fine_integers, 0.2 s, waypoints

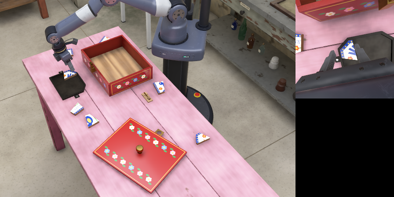R 324 -517 59, -13 16 -98, 68 73 3, 56. Base. Camera 1728 187 1363, -68 -14 -72, -19 98 -1
32414,-51719,5888,-10724,-27509,-1547,5572,0,0,0

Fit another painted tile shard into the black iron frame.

29246,-50741,9897,-9369,-29115,-2483,5766,9,-13,1
